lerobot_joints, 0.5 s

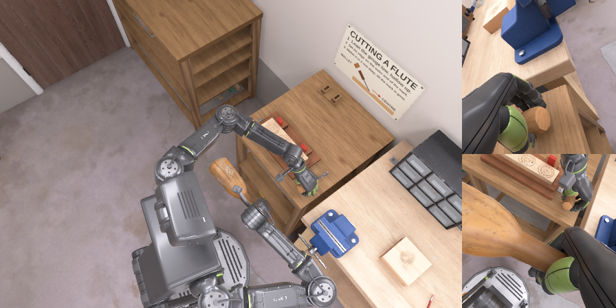R joints 82 18 -76 134 72 -93 102, 267 40 1037, -37 15 -91, 90 28 -32, 0, tips 13 50 118, 20 40 121, 5 35 117, -11 44 118, -27 46 108. L joints 78 34 -95 83 92 -43 -17, 534 73 891, -4 2 -100, -46 89 3, 27, tips -11 -24 119, 22 -63 123, 6 -70 125, -11 -75 122, -27 -71 109. Torso joints 459. Base. Camera 107 -254 2278, 14 39 -91, 93 -37 -2
{"right_j1.pos": 81.8, "right_j2.pos": 18.4, "right_j3.pos": -76.1, "right_j4.pos": 133.7, "right_j5.pos": 71.8, "right_j6.pos": -93.5, "right_j7.pos": 101.8, "right_grip.pos": 0, "right_thumb_x.pos": 12.9, "right_thumb_y.pos": 49.9, "right_thumb_z.pos": 118.5, "right_index_x.pos": 20.2, "right_index_y.pos": 39.9, "right_index_z.pos": 120.9, "right_middle_x.pos": 5.2, "right_middle_y.pos": 34.9, "right_middle_z.pos": 117.2, "right_ring_x.pos": -10.8, "right_ring_y.pos": 43.9, "right_ring_z.pos": 118.2, "right_little_x.pos": -27.0, "right_little_y.pos": 46.4, "right_little_z.pos": 108.4, "left_j1.pos": 78.1, "left_j2.pos": 33.6, "left_j3.pos": -95.1, "left_j4.pos": 83.4, "left_j5.pos": 92.3, "left_j6.pos": -43.4, "left_j7.pos": -16.6, "left_grip.pos": 28, "left_thumb_x.pos": -11.3, "left_thumb_y.pos": -24.3, "left_thumb_z.pos": 119.1, "left_index_x.pos": 21.8, "left_index_y.pos": -63.4, "left_index_z.pos": 123.3, "left_middle_x.pos": 5.8, "left_middle_y.pos": -69.9, "left_middle_z.pos": 125.1, "left_ring_x.pos": -11.0, "left_ring_y.pos": -74.8, "left_ring_z.pos": 121.9, "left_little_x.pos": -26.7, "left_little_y.pos": -70.9, "left_little_z.pos": 109.4, "t1.pos": 458.5, "forward.pos": 0.0, "left.pos": 0.0, "turn_left.pos": 0.0}

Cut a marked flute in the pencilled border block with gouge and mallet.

{"right_j1.pos": 81.3, "right_j2.pos": 19.2, "right_j3.pos": -75.6, "right_j4.pos": 134.2, "right_j5.pos": 71.6, "right_j6.pos": -92.5, "right_j7.pos": 101.5, "right_grip.pos": 0, "right_thumb_x.pos": 22.0, "right_thumb_y.pos": 78.9, "right_thumb_z.pos": 101.3, "right_index_x.pos": 17.0, "right_index_y.pos": 15.4, "right_index_z.pos": 103.2, "right_middle_x.pos": 4.7, "right_middle_y.pos": 34.7, "right_middle_z.pos": 117.8, "right_ring_x.pos": -11.3, "right_ring_y.pos": 43.5, "right_ring_z.pos": 118.5, "right_little_x.pos": -26.5, "right_little_y.pos": 46.3, "right_little_z.pos": 108.3, "left_j1.pos": 77.4, "left_j2.pos": 33.2, "left_j3.pos": -95.4, "left_j4.pos": 82.9, "left_j5.pos": 91.6, "left_j6.pos": -42.9, "left_j7.pos": -16.6, "left_grip.pos": 13, "left_thumb_x.pos": 2.5, "left_thumb_y.pos": -57.4, "left_thumb_z.pos": 110.1, "left_index_x.pos": 20.5, "left_index_y.pos": -51.1, "left_index_z.pos": 118.8, "left_middle_x.pos": 5.2, "left_middle_y.pos": -60.4, "left_middle_z.pos": 121.3, "left_ring_x.pos": -11.9, "left_ring_y.pos": -69.3, "left_ring_z.pos": 121.2, "left_little_x.pos": -25.4, "left_little_y.pos": -66.6, "left_little_z.pos": 108.9, "t1.pos": 458.6, "forward.pos": 0.1, "left.pos": 0.1, "turn_left.pos": 0.0}
